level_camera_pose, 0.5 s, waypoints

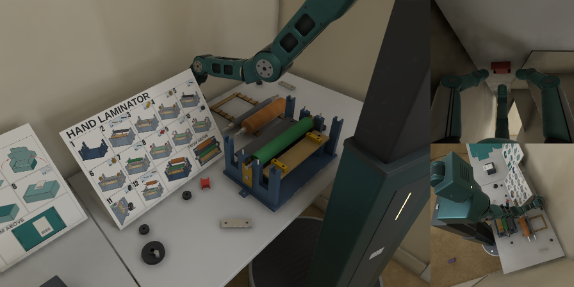R -202 655 878, -47 74 -47, 35 -33 -88, 41, tips 0 -37 152, 32 18 152, -11 6 152. Base. Camera 695, -5 66 75, 100 7 0
R450664469453574453535467412041t500500500i500500500m500500500 B500500500

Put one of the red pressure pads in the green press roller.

R449667470454574451537466414041
